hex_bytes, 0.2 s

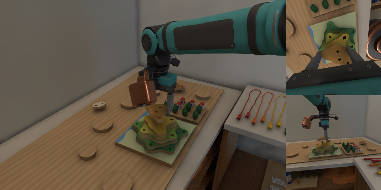R 45 416 674, 0 100 0, 85 0 -53, 79. Camera 503, 0 49 87, 100 1 0

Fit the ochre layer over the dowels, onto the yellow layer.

7E68068178028067CC5E6
